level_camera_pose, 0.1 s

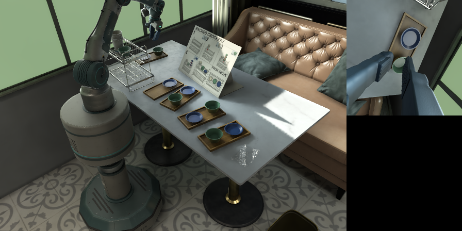R -196 780 1856, -23 93 28, -59 -36 72, 22. Base. Camera 1717, -4 62 79, 100 7 0
R451695714477593528441464572022 B500500500

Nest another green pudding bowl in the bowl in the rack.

R457704723477592530441462571022
